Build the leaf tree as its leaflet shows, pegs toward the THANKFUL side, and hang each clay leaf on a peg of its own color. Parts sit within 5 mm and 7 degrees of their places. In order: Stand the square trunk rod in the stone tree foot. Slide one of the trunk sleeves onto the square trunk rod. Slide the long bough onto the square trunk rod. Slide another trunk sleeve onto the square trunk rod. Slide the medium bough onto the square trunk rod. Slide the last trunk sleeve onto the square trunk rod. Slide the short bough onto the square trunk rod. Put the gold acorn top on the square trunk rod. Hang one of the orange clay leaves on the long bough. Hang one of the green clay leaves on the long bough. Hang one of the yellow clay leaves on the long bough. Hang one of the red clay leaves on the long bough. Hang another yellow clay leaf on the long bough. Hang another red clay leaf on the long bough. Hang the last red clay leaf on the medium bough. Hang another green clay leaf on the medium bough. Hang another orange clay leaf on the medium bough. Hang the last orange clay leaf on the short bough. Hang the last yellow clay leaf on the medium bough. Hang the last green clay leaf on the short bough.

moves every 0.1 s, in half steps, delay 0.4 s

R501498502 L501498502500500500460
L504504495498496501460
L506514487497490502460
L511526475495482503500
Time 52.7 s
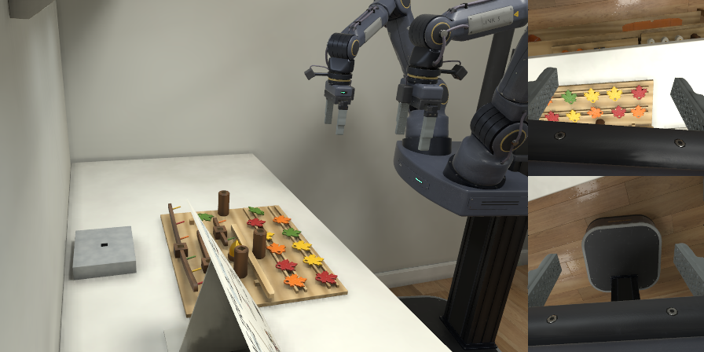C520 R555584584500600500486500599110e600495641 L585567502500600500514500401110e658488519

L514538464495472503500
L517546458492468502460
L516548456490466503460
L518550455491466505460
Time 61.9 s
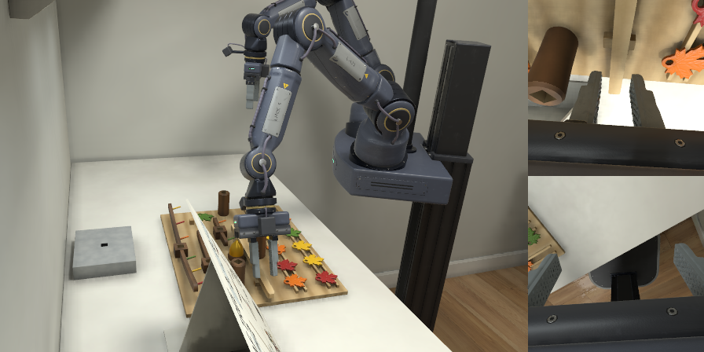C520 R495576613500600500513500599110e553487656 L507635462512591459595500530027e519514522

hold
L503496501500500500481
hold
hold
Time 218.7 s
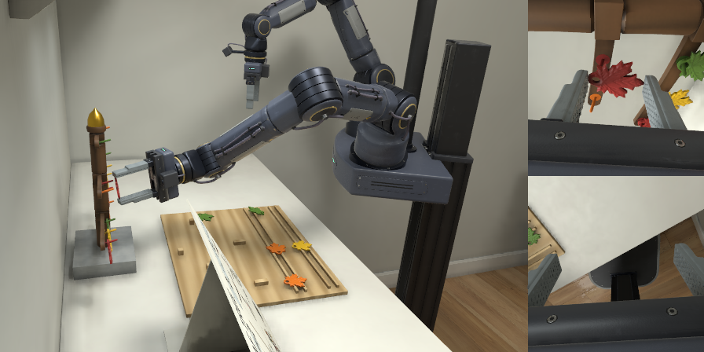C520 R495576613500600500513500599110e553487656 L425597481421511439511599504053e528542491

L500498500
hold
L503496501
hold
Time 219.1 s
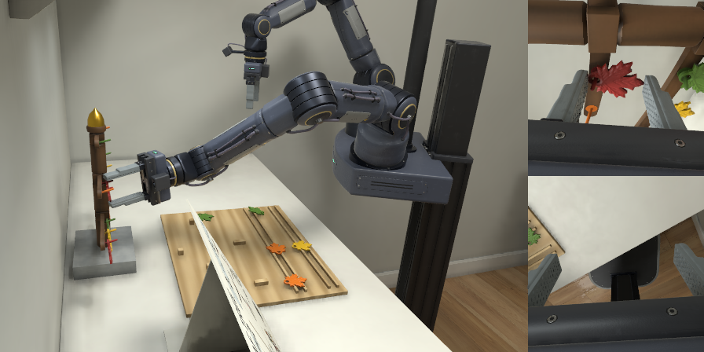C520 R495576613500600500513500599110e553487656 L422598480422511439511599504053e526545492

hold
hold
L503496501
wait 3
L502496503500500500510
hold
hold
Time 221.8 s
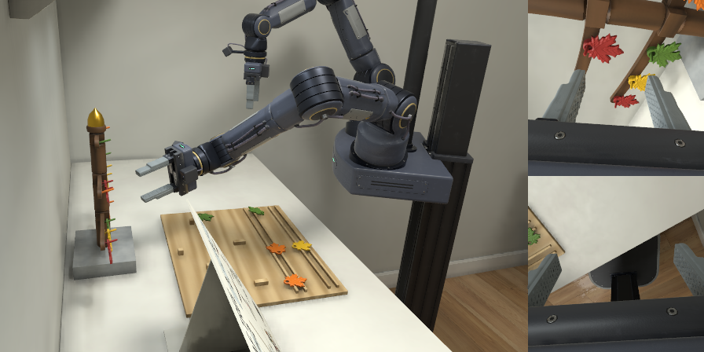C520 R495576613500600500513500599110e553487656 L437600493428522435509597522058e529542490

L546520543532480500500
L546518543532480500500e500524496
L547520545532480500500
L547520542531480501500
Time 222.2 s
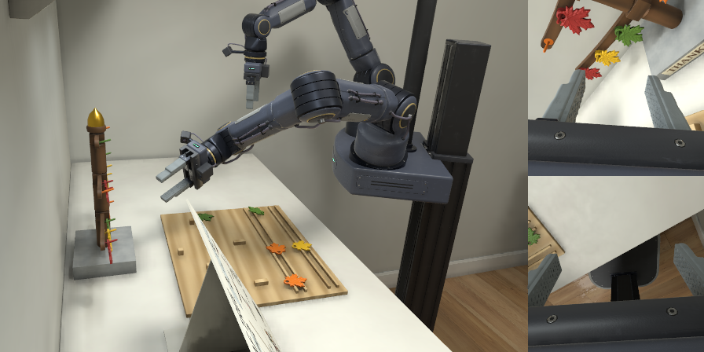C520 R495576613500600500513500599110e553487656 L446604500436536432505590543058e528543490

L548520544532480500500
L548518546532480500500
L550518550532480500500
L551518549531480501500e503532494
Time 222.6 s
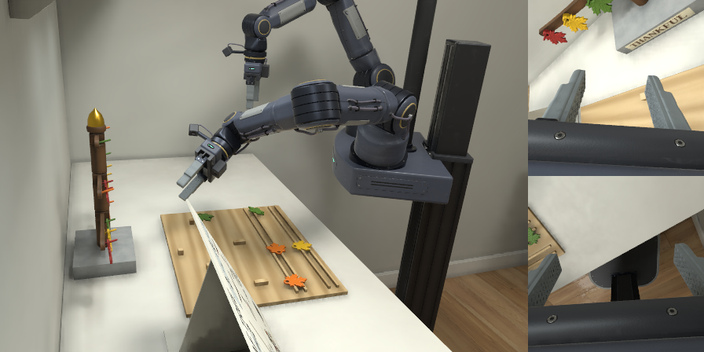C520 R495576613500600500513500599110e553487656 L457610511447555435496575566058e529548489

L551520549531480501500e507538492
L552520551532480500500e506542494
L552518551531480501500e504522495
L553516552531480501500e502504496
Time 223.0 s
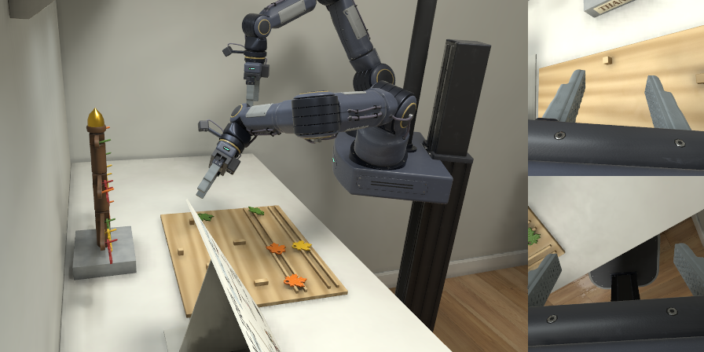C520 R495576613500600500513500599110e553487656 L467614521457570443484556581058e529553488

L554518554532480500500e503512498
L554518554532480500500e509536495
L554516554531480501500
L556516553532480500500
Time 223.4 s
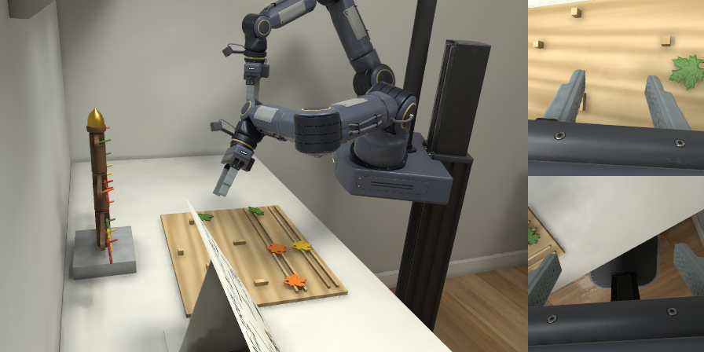C520 R495576613500600500513500599110e553487656 L478619531464582455471536589058e530560487

L555518556532480500500
L552518553530482499500
L547522549528484500500e515554503
L530528531519488501500
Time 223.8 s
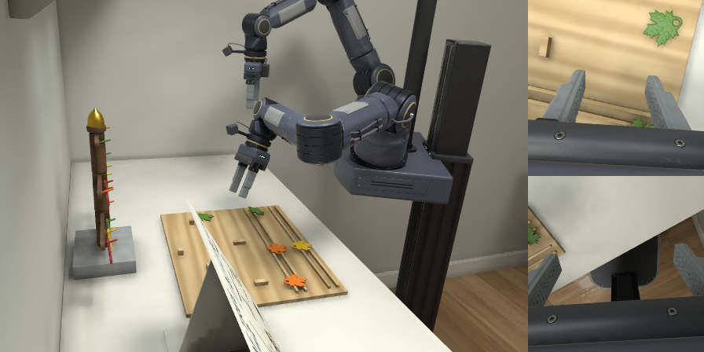C520 R495576613500600500513500599110e553487656 L490623543469590471457514589058e532565486

L513532515
L503520505
hold
hold
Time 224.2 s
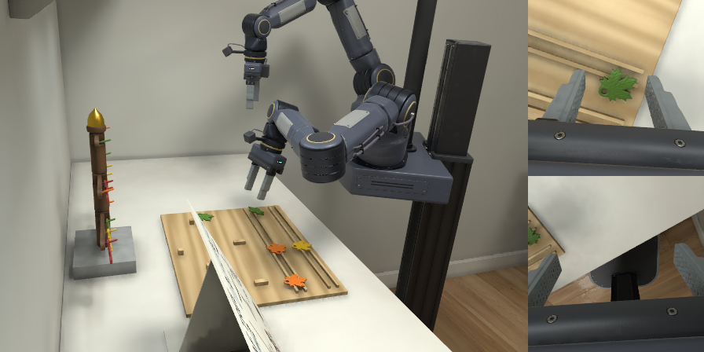C520 R495576613500600500513500599110e553487656 L501627554472595488445494583058e535576485

hold
hold
hold
L502500499
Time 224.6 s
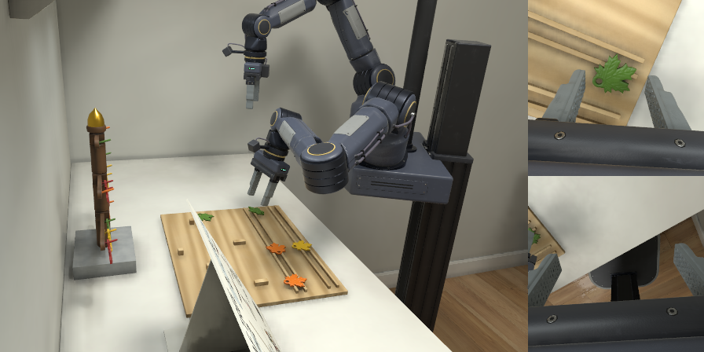C520 R495576613500600500513500599110e553487656 L502632556472596490443492582058e536580486

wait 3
L500516500502500496500
L499532498505500493500
L496536498
L496530500e508520502
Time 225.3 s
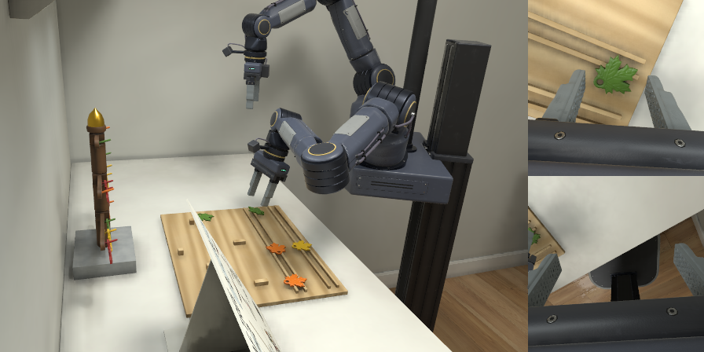C520 R495576613500600500513500599110e553487656 L502632555472596490443492582058e536580485

L498516501
L500504500500500500500
hold
L503498501500500500486
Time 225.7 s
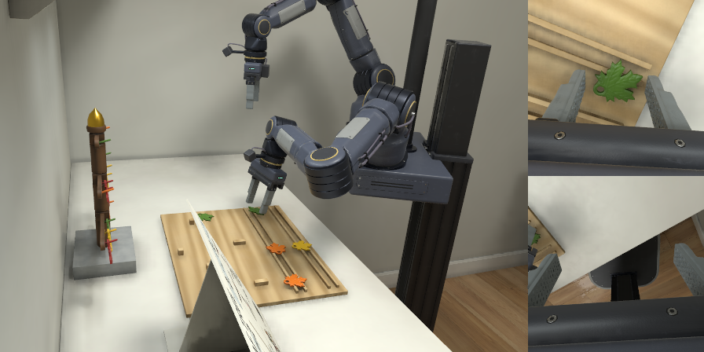C520 R495576613500600500513500599110e553487656 L501639555475597493443492582058e538582485

hold
hold
hold
L501498502500500500494
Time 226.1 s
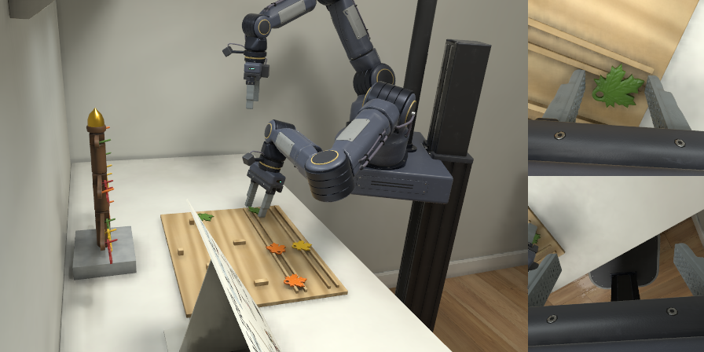C520 R495576613500600500513500599110e553487656 L501640555476597493443492582058e539584485

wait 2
L501478502498502501500
L496460498496504500500
L481458488488510500500
L466464481482518501500
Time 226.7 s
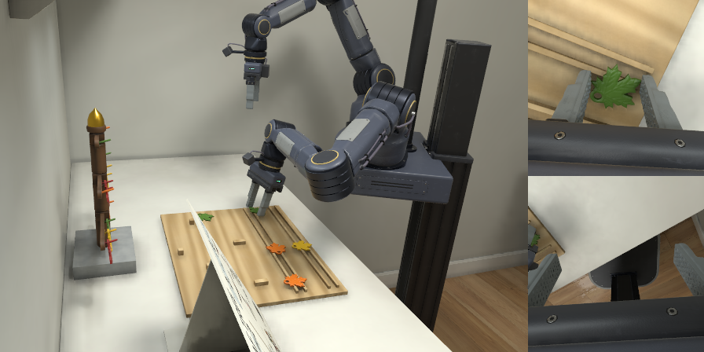C520 R495576613500600500513500599110e553487656 L501640555476597493443492582047e539584485

L456466477476524502500e471458510
L454470473474526503500
L457474474474524503500
L454474473474524503500
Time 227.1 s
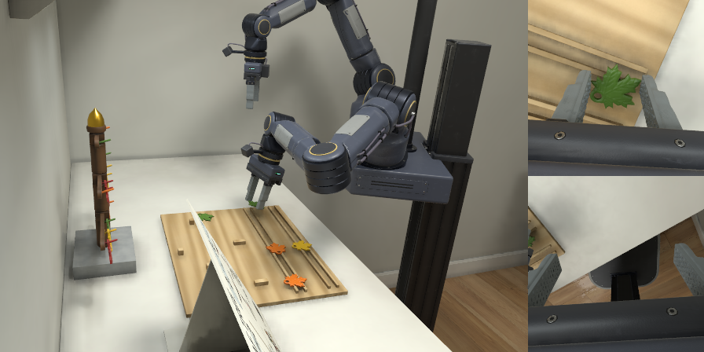C520 R495576613500600500513500599110e553487656 L499634553475596490446495584047e536578485

L454474476474524503500
L453472474473526502500
L454472473473526502500e487468510
L454472476474526503500
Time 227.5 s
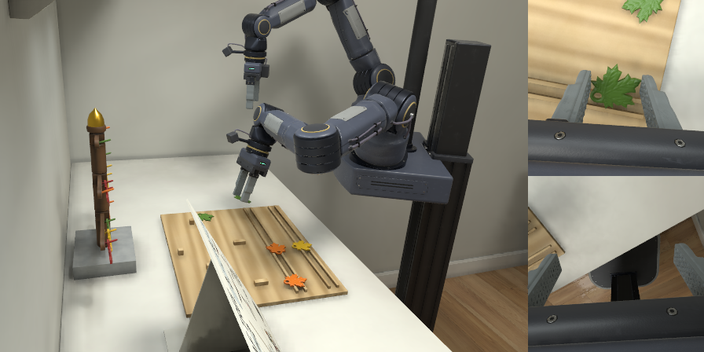C520 R495576613500600500513500599110e553487656 L489628548470593477463511592047e531568487

L455474475474524503500
L456474477474524503500
L457474478473524502500
L459474482473524502500
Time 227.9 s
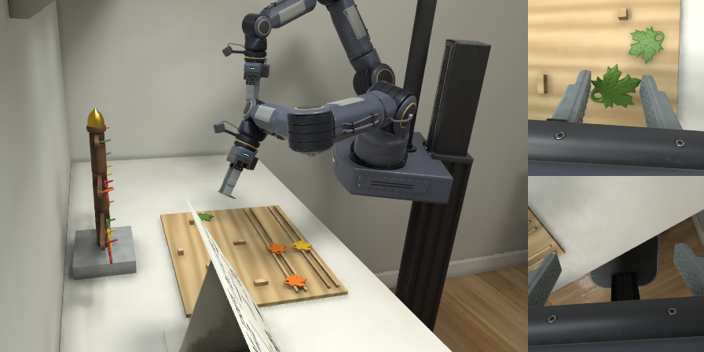C520 R495576613500600500513500599110e553487656 L478622542464587466480529594047e527560490

L459476482474524503500
L459476482473524502500
L462478483473522502500e493484511
L464478486474522503500e492488514
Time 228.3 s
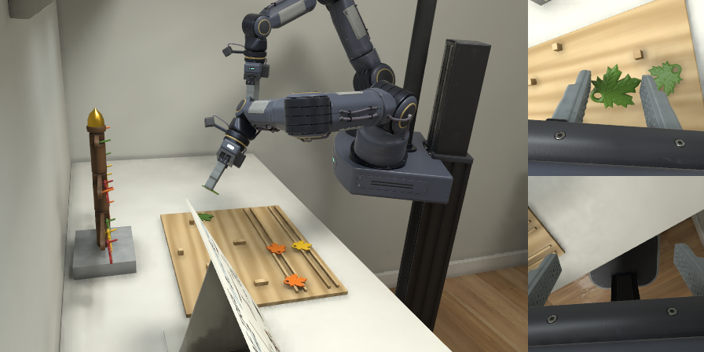C520 R495576613500600500513500599110e553487656 L468617536455578457497547588047e525552492

L465480488472522504500e493484511
L465480488471522503500e493484511
L466480490471522503500
L468480489471522503500
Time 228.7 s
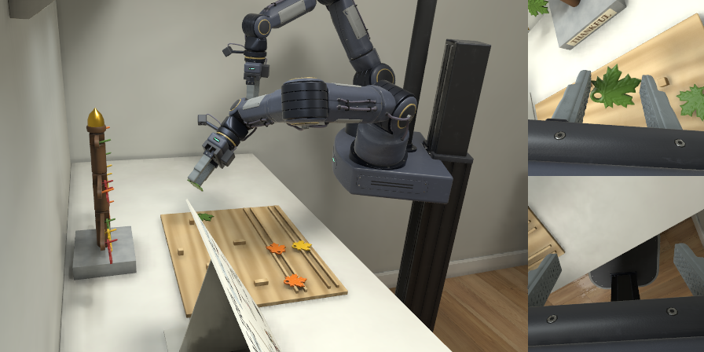C520 R495576613500600500513500599110e553487656 L459612532446568451512564576047e523547495

L469482490471520503500
L467482491470520504500
L468482493471522503500
L471482494471522503500
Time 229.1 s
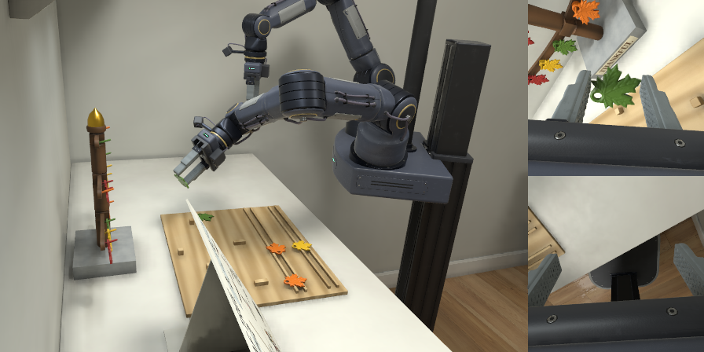C520 R495576613500600500513500599110e553487656 L450608529436556447521579558047e522543497

L470482492471520503500
L468482493471520503500
L468482493471522503500
L469482495471522503500e499498503
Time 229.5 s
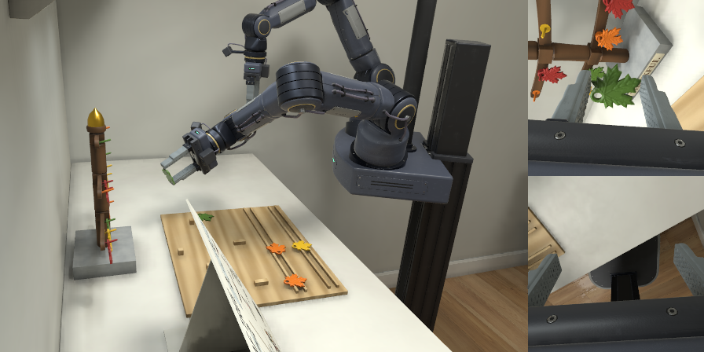C520 R495576613500600500513500599110e553487656 L444605527428544447527589538047e520540500

L469482495471522503500
L471482494471522503500
L468480493470522504500
L468482493471520503500
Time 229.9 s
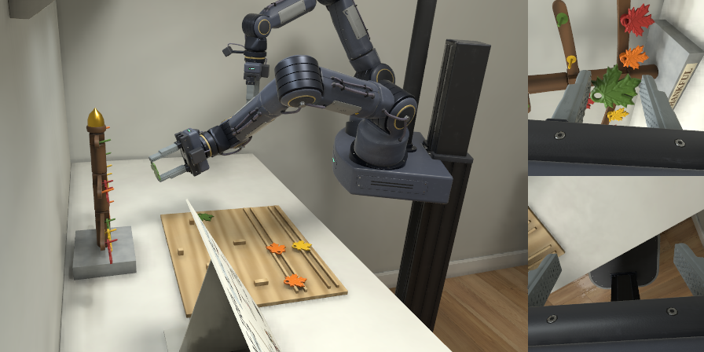C520 R495576613500600500513500599110e553487656 L436601525418530451529595510047e520537501

L464484493473518502500
L460486491476518502500
L460490491487512501500
L467496491496504500500
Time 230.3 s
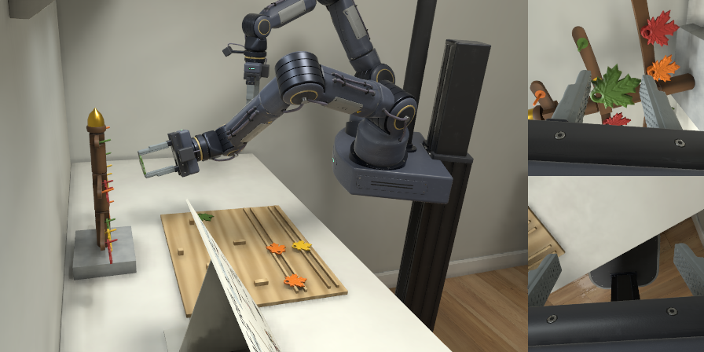C520 R495576613500600500513500599110e553487656 L428598523410519460527595484047e520536502

L482496497
hold
hold
hold
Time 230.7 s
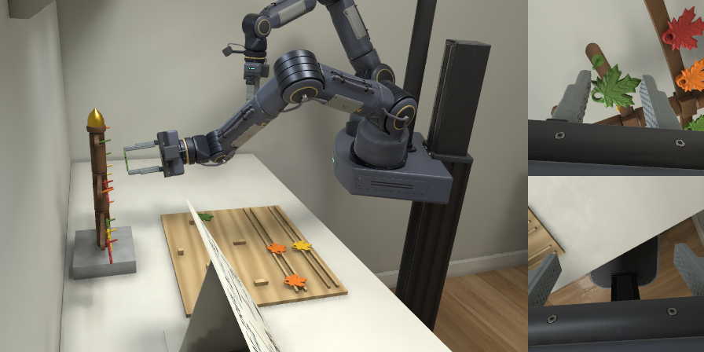C520 R495576613500600500513500599110e553487656 L419595521406512468523591466047e520536502

hold
hold
L495498507496502498500
L486500515493504495500
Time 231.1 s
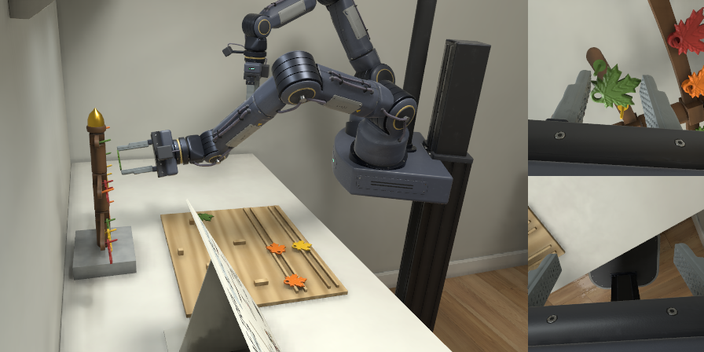C520 R495576613500600500513500599110e553487656 L417595520406512469523591465047e519536503

L483502514493504495500
L482502508
L482502501497502499500
L484502496
L485502495
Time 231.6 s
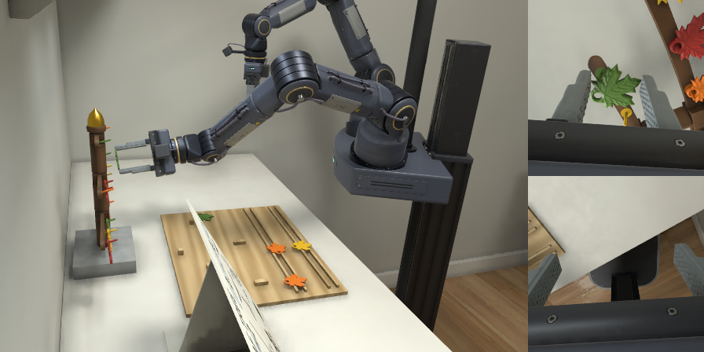C520 R495576613500600500513500599110e553487656 L414596522405513470524589462047e518536504

L489502497
L495500499
hold
L501496502
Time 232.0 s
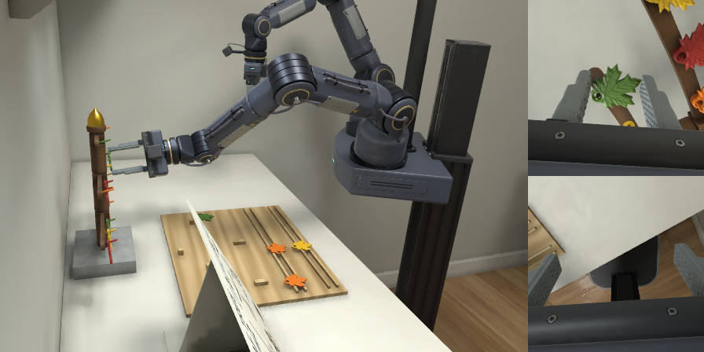C520 R495576613500600500513500599110e553487656 L410597522405513471524588460047e516538506

hold
L501496502500500500510
L504498502500500500507
hold
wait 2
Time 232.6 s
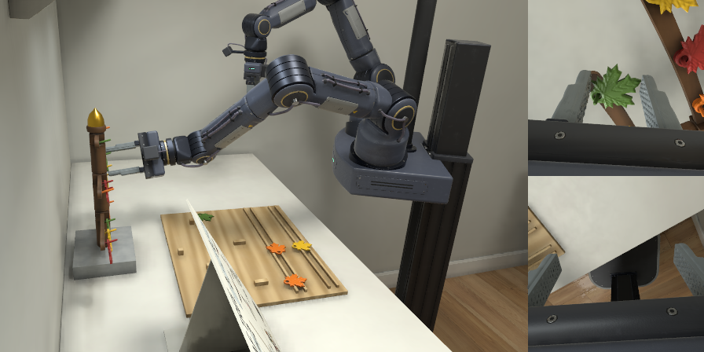C520 R495576613500600500513500599110e553487656 L408597521405513471524588460047e516539507

hold
hold
L501496502
hold
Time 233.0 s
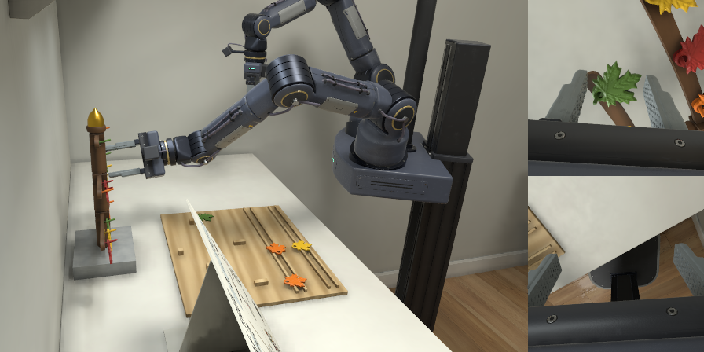C520 R495576613500600500513500599110e553487656 L409597521405513471525588460054e516539507

hold
L503498501
L505498501
L523496508
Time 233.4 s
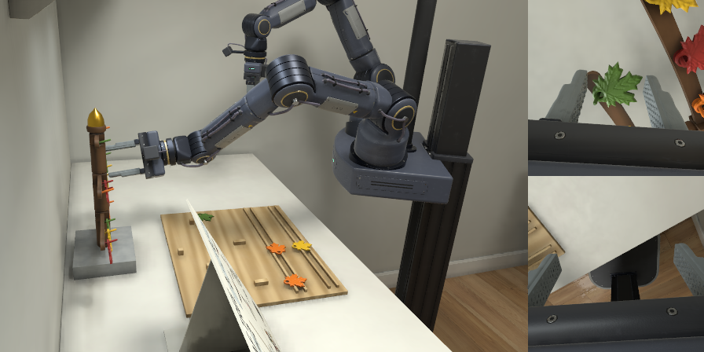C520 R495576613500600500513500599110e553487656 L408597521405513471525588460054e516539507

L542492513500498500509
L567496508503496494500e519476485
L584506497505492485500e530466476
L587516482508488477500
L584524470509486472500
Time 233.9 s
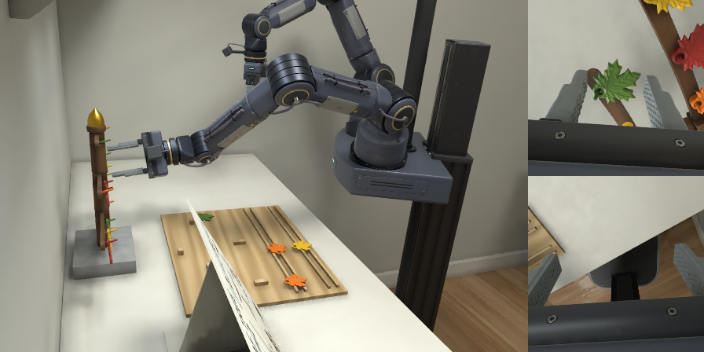C520 R495576613500600500513500599110e553487656 L412597522405513471525588460054e516538506

L581528465511484471500
L584532461511484468500
L584530461511484468500
L587528459511484468500
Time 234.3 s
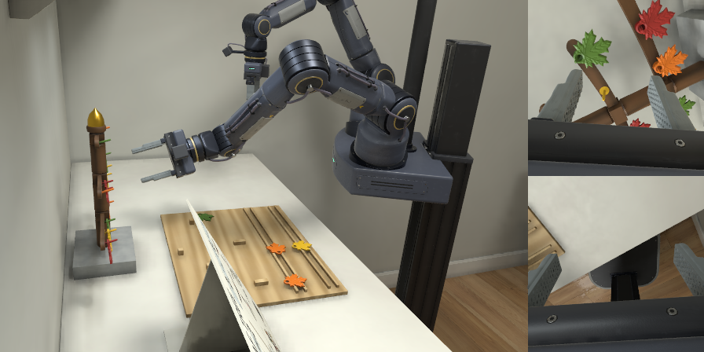C520 R495576613500600500513500599110e553487656 L429599520410527465538586467063e522530502

L591528457511484468500e541462490
L593528453510484469500e541466490
L596528451511482468500e541464495
L595528452511484468500e540464498
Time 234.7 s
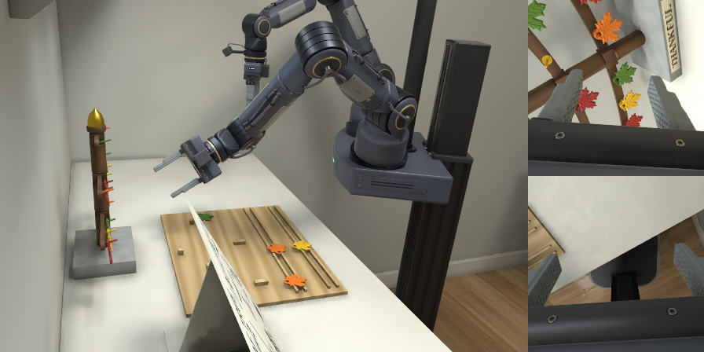C520 R495576613500600500513500599110e553487656 L444605512421547459558578478063e530521499

L595528452511484468500e538468499
L596526451511484468500e537472500
L600526449511484468500
L597524448510484469500
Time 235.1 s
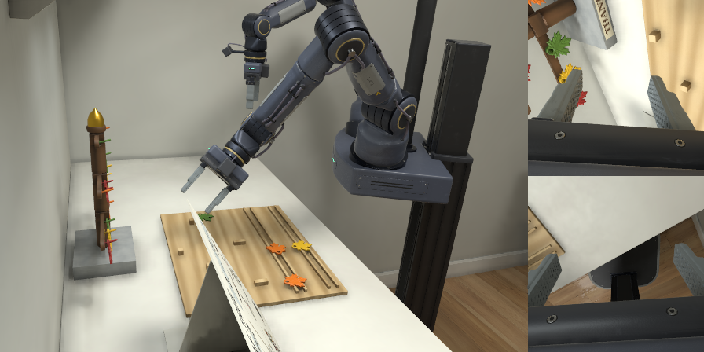C520 R495576613500600500513500599110e553487656 L467613501443569456579561494063e539512497

L600524449510484469500
L597524453512484470500
L597524453512484470500e524498486
L596524451510484469500e521506481
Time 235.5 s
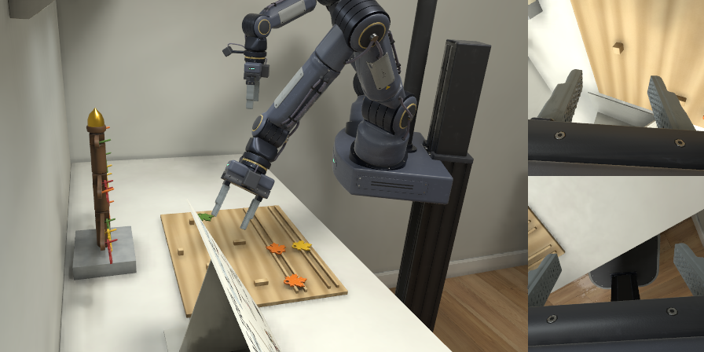C520 R495576613500600500513500599110e553487656 L485618491463582457590543507063e548506497

L594526455510484469500e516512479
L582526462510486473500
L554530473506492483500
L523532489
